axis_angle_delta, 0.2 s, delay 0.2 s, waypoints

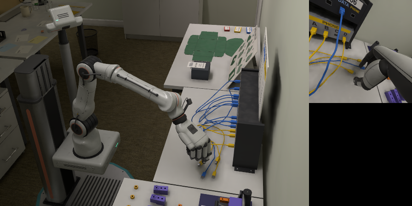R 686 -156 58, 4 3 -100, 87 -50 2, 27, tips 21 32 176, 21 100 178, 9 62 106, -14 57 94, -30 55 84. Base. Camera 818 -1356 1144, -22 81 -55, 97 24 -3

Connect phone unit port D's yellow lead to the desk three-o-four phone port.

position: 0.2 -0.1 -0.1; rotation: -0.63 -0.76 -0.12 0.6; gripper: 2.7; thumb: 0.0 0.0 0.0; index: 0.0 -0.1 0.0; middle: 0.0 0.0 -0.1; ring: 0.0 0.0 0.0; little: 0.1 0.0 0.0
base: 0.0 0.0 0.0
